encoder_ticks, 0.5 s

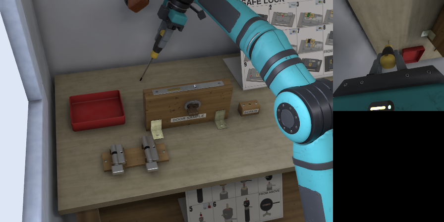R joints 34 29 58 25 90 -81, 852 -413 150, 28 31 -91, -74 67 0, 32. Base. Camera 307 473 800, 37 -64 -68, -86 -52 2
2430,2375,2705,2328,3067,1126,32,0,0,2048

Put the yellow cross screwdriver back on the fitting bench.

2478,2359,2817,2324,3001,1044,26,0,0,2048
